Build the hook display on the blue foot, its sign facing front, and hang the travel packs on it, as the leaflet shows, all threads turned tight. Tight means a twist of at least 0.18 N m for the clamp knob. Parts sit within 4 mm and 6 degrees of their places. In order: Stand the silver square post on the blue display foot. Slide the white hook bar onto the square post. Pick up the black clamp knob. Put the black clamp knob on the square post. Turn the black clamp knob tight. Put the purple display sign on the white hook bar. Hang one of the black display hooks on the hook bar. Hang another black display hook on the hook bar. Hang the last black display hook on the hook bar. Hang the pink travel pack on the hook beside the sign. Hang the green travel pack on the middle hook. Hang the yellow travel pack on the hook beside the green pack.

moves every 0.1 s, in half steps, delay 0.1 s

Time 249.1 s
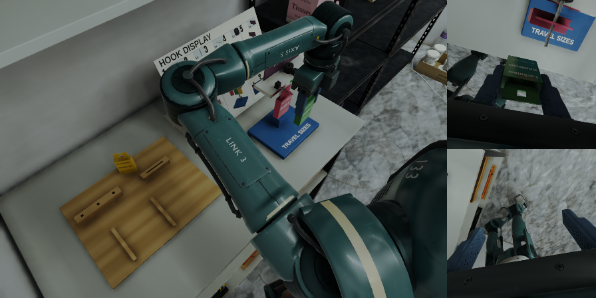C555 R647601378499600495600501492110e703574338 L548626372501600500569499573049e484578332

L481500528
L488500514
hold
hold
hold
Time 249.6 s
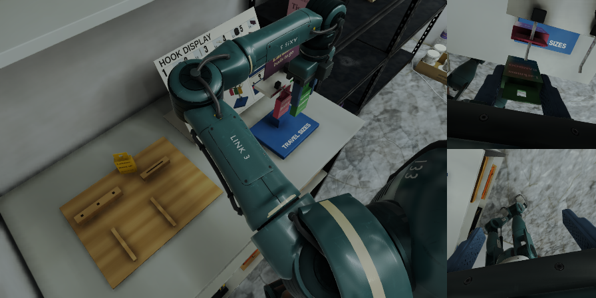C555 R646601378499600495600501492110e703574338 L546626378501600500571500571049e486579333

L512508513
L525516527
L537524537502500501500
L538526541
L539528544
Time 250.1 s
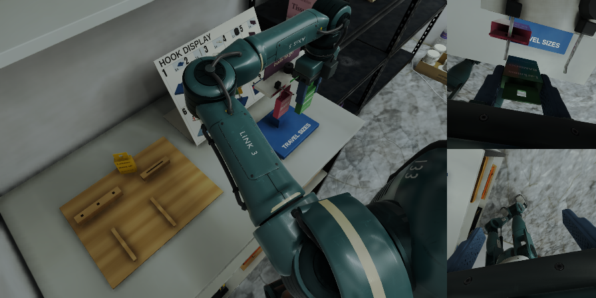C555 R646601378499600495600501492110e703574338 L551629384501600500570499571049e491580336

L536526544
L520520538
L501512533
L489508525503500500500
L487506518
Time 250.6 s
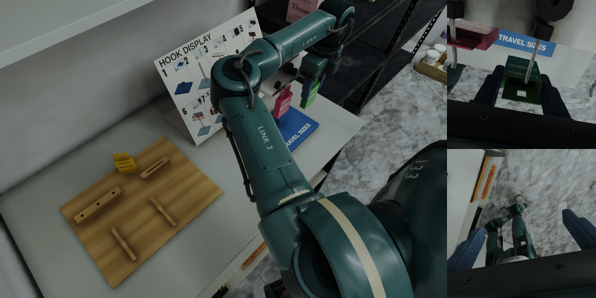C555 R646601378499600495600501492110e703574338 L556634394501600500570499571049e502583342

L487506515
L487506512
L485504514
L484504515
L486504517
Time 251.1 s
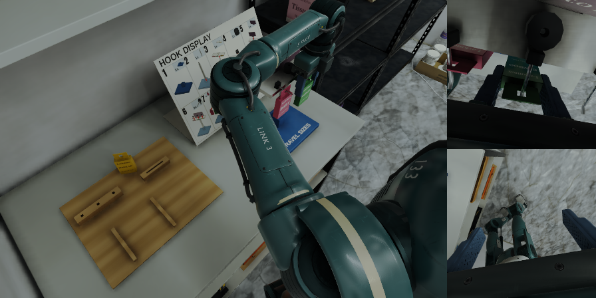C555 R646601378499600495600501492110e703574338 L552636398501600501570499571049e501584342

L488506514
hold
L499502502
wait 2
L500502500500500500511
hold
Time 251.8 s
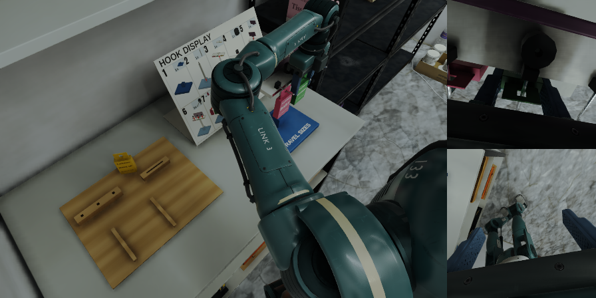C555 R646601378499600495600501492110e703574338 L551637400501600501570499571049e502585342

L500500500
hold
L504490495
L512474486
L520454480500498500500
